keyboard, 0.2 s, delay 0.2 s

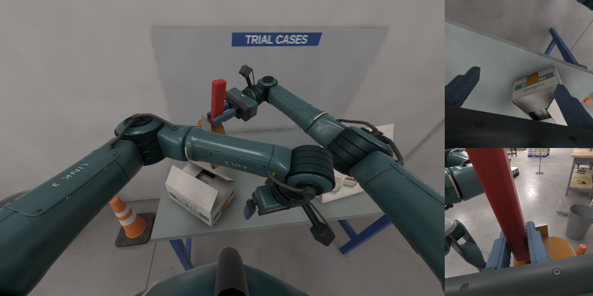R -25 199 397, -82 25 -51, -56 -17 81, 22. L 121 370 208, -6 97 23, -97 -1 -23, 107. Base. Camera 608, 0 62 79, 100 0 0

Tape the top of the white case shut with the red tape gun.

R> x22 B 17 1 2.5
